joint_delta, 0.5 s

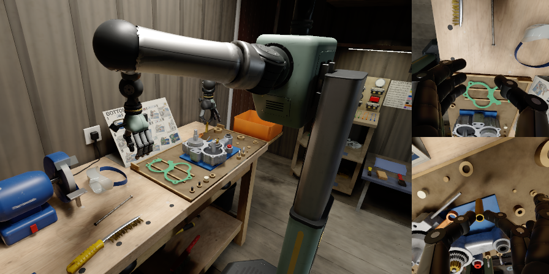R joints 94 34 -114 82 -69 5 -117, 589 -248 148, 0 -1 -100, -25 -97 1, 9, tips 0 -15 145, 23 84 143, 0 12 147, -23 81 144. L joints 113 66 -121 115 -77 4 -43, 451 371 232, -1 0 -100, 100 -1 -1, 42, tips 0 31 144, 23 -30 146, 0 -29 146, -23 -29 146. Torso joints 919. Base. Camera -198 833 632, 54 -74 -40, -80 -60 4

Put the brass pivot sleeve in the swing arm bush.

R558639507780456451624491t500513494i500494503m500481491r500498501 L501499500499499501500501t500501500i500500500m500500500r500500500 T499 B500500500
